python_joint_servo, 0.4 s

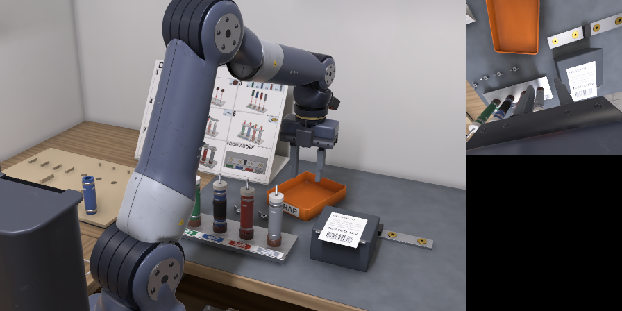R joints 17 29 78 0 73 -17, 505 -135 155, 0 0 -100, 0 -100 0, 42. Torso joints 456. Camera -504 -400 652, 84 36 -41, 40 -92 1
arm.servo_j([0.294, 0.504, 1.354, -0.003, 1.280, -0.297])
arm.gripper.move(0.042)
torso.move(0.456)

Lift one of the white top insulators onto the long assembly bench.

arm.servo_j([0.115, 0.328, 1.513, 0.001, 1.302, -0.120])
